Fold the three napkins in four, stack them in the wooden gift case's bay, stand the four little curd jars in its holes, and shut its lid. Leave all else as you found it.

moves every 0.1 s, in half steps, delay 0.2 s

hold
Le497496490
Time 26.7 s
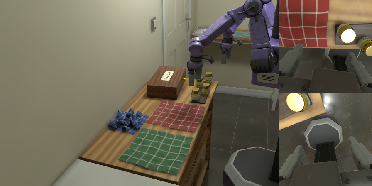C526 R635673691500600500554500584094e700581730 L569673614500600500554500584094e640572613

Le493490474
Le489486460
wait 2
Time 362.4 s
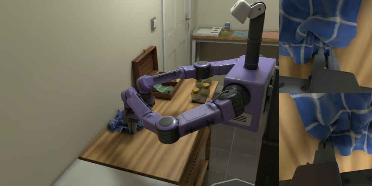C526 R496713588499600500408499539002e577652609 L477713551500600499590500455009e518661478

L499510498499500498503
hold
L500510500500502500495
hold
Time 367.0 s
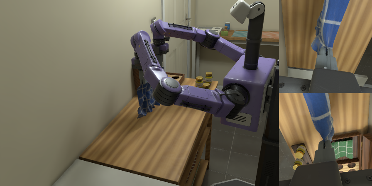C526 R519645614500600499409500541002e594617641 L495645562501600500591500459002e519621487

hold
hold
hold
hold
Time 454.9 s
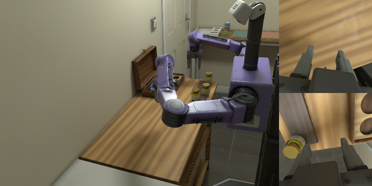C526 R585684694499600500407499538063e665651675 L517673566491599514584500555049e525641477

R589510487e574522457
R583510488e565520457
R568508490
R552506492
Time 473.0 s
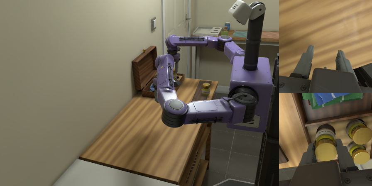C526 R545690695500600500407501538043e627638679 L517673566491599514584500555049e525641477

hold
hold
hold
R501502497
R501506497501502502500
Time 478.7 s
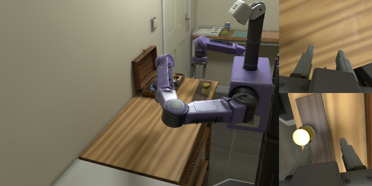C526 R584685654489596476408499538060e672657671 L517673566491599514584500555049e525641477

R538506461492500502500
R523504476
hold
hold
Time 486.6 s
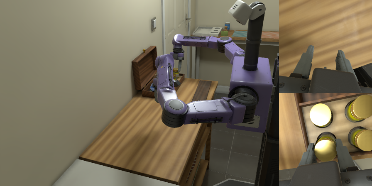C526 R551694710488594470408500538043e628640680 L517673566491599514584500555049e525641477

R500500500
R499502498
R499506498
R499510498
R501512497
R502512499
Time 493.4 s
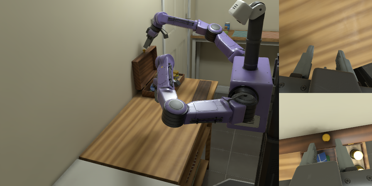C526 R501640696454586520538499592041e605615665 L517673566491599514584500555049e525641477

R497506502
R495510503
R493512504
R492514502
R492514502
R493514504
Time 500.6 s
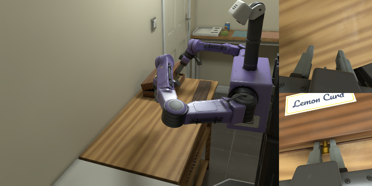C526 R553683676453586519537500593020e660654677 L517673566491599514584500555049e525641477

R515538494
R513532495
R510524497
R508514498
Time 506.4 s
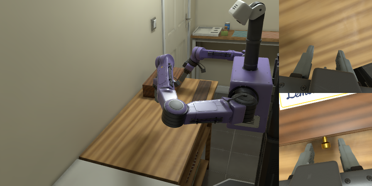C526 R558693673454587519538500592053e665661673 L517673566491599514584500555049e525641477

R533438502500500500504
R534438504
R535438506500500500504
R536438507
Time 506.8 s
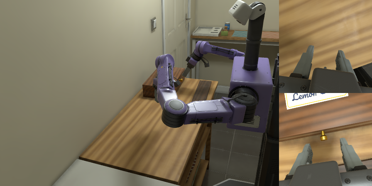C526 R564683673454587519538500592061e667664672 L517673566491599514584500555049e525641477

R536438507500500500504
R533440507
R529444507
R524454507
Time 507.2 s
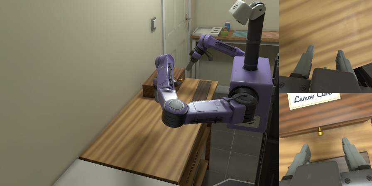C526 R570672674454587519538500592069e669665671 L517673566491599514584500555049e525641477

R519466505
R513478502
hold
hold
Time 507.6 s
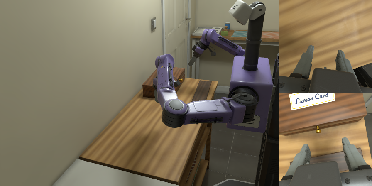C526 R573666675454587519538500592069e669664671 L517673566491599514584500555049e525641477

hold
R500500500
hold
hold
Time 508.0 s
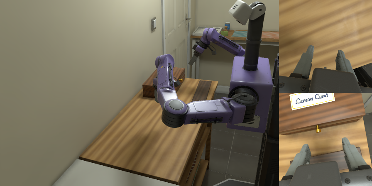C526 R574665675454587519538500592069e669664671 L517673566491599514584500555049e525641477

hold
hold
hold
hold
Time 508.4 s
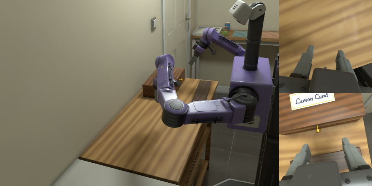C526 R574665675454587519538500592069e669664671 L517673566491599514584500555049e525641477

hold
hold
hold
hold
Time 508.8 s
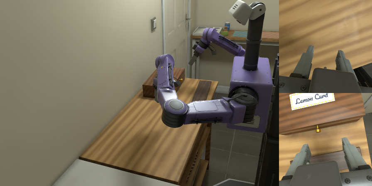C526 R574665675454587519538500592069e669664671 L517673566491599514584500555049e525641477

done
